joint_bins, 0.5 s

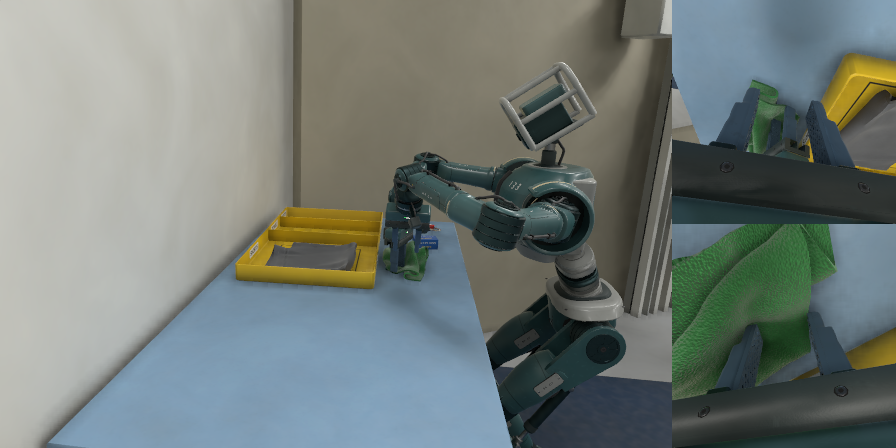R joints 97 13 -100 94 -83 81 -79, 423 13 21, 0 0 -100, 35 94 0, 43. L joints 104 59 -90 115 113 -81 -34, 400 178 133, 0 -34 -94, 100 -1 1, 44. Torso joints 264. Base. Camera 389 1539 555, 14 -95 -26, -99 -15 2

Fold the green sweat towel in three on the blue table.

127 128 128 127 128 127 127 82 128 128 128 128 128 128 128 103 128 128 128 128
